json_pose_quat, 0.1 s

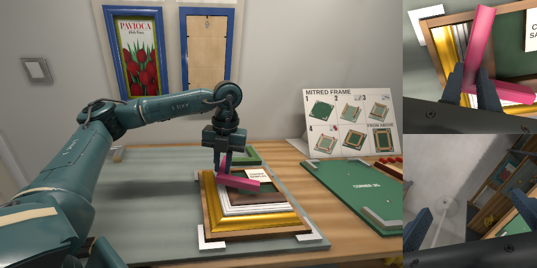R 323 -355 337, 0 0 -100, 0 100 0, 110. L 442 241 91, 1 1 -100, 33 -95 0, 19. Base. Head 37 24. Camera 103 56 367, 73 56 -40, 61 -79 0
{"right": {"position": [0.323, -0.355, 0.337], "rotation": [0.000, 0.001, -1.000, 0.001], "gripper": 0.110}, "left": {"position": [0.442, 0.241, 0.091], "rotation": [0.002, -0.986, -0.166, -0.005], "gripper": 0.019}, "base": [0.000, 0.000, 0.000], "head": [0.654, 0.416]}

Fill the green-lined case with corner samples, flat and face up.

{"left": {"position": [0.459, 0.203, 0.088], "rotation": [-0.001, -0.951, -0.310, -0.006], "gripper": 0.009}, "head": [0.653, 0.416]}
